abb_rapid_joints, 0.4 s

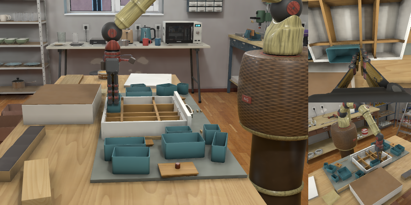R joints 15 49 26 60 -1 45 4, 732 -196 123, 0 -2 -100, 32 95 -2, 2. Torso joints 364. Base. Camera 1141 1201 509, -38 -89 -27, -92 39 0
MoveAbsJ [15.3,48.8,25.7,59.6,-1.4,45.3,4.4], vmax, fine, tool0;
g_MoveTo 2.1;
Set_torso [364.0];
Set_base [0.0,0.0,0.0];

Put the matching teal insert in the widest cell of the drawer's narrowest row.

MoveAbsJ [15.3,51.7,26.1,58.1,-1.6,43.6,4.6], vmax, fine, tool0;
g_MoveTo 0.0;
Set_base [0.1,0.1,0.0];
